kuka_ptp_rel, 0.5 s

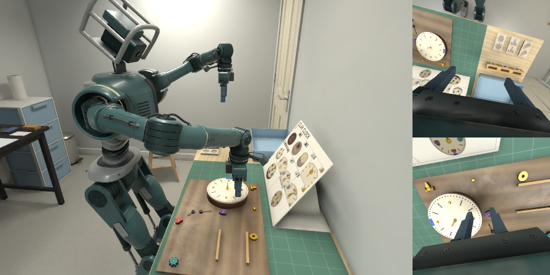R joints 93 35 -109 90 -88 72 49, 501 -172 907, 0 1 -100, 8 -100 -1, 37. L joints 116 51 -92 104 -69 103 -124, 419 225 1158, 0 0 -100, 0 100 0, 110. Torso joints 423. Base. Camera 490 -903 1420, -13 91 -39, 99 14 -1

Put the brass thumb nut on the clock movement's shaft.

R: PTP_REL {A1 -1.83, A2 4.93, A3 -0.10, A4 -13.60, A5 3.46, A6 -0.31, A7 -25.19}
